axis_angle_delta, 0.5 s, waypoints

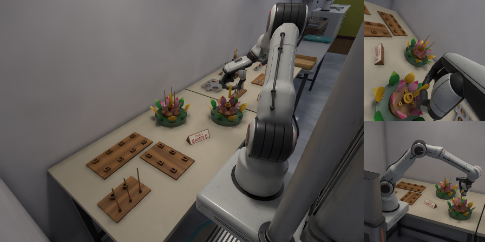R 428 -457 187, 6 3 -100, 84 54 7, 1, tips 25 49 154, 26 80 158, 9 64 89, -14 61 79, -31 59 72. Base. Camera -41 508 698, 53 -62 -57, -76 -65 -1

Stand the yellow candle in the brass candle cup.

position: 0.0 0.1 -1.3; rotation: 0.50 -0.86 0.00 1.7; gripper: 0.0; thumb: 0.0 0.4 -0.1; index: 0.1 -0.5 -0.3; middle: 0.0 -0.1 0.1; ring: 0.0 0.0 0.0; little: 0.1 0.0 0.0
